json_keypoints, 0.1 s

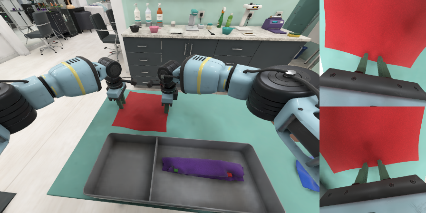R 612 -36 838, 1 1 -100, 100 -10 1, 28. L 644 201 837, 0 -1 -100, -99 10 0, 28. Base. Head 0 46. Camera 209 0 1268, 70 0 -72, 0 -100 0
{"right": {"points": [610.2, -36.7, 957.8, 587.5, -33.7, 837.6, 635.6, -38.3, 838.1]}, "left": {"points": [644.3, 202.6, 956.9, 620.4, 203.7, 836.9, 667.9, 198.7, 836.9]}, "base": [0.0, 0.0, 0.000], "head": [-0.001, 0.801]}

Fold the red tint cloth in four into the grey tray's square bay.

{"right": {"points": [610.2, -36.7, 955.8, 587.5, -33.7, 835.6, 635.6, -38.3, 836.1]}, "left": {"points": [644.3, 202.6, 954.9, 620.4, 203.7, 834.9, 667.9, 198.7, 834.9]}}
